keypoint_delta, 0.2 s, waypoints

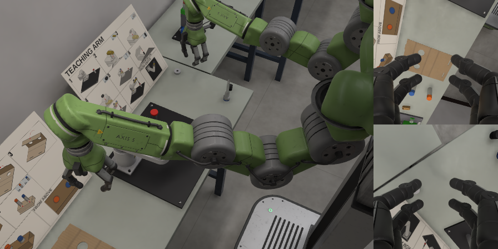R 31 1041 1124, 1 100 -1, 53 -1 -85, 41, tips 18 -28 146, 18 29 147, -18 29 147, -18 -29 147. L -232 855 477, 0 100 0, 99 0 -14, 43, tips 18 29 146, 18 -30 147, -18 -30 147, -18 30 147. Base. Camera 1155, 0 80 61, 100 0 0

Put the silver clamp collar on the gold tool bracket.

R487510502478499490519501516t500501500i500500500m500500500r500500500 L500500500504500499495500500t500500499i500499499m500499499r500500500 B500500500
